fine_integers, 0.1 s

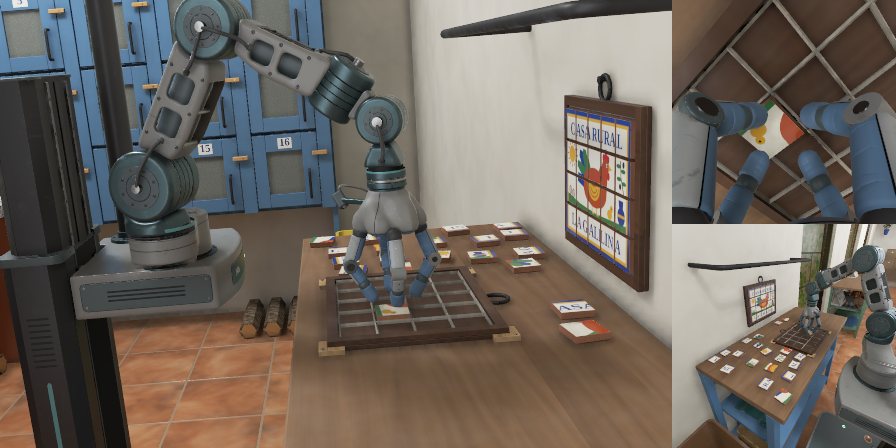R 445 -264 868, 1 0 -100, 100 4 1, 46, tips 0 -33 157, 33 0 157, 0 32 157, -33 0 157. Base. Camera 354 -1337 1224, 1 97 -22, 100 -3 -8
44465,-26352,86815,21743,22613,43,4628,0,-3287,15743,3261,0,15743,0,3241,15722,-3278,0,15740,0,0,0

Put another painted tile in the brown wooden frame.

46057,-22216,87597,19945,24242,-84,4693,0,-3245,15744,3276,0,15712,0,3250,15713,-3261,0,15732,-3,0,-2
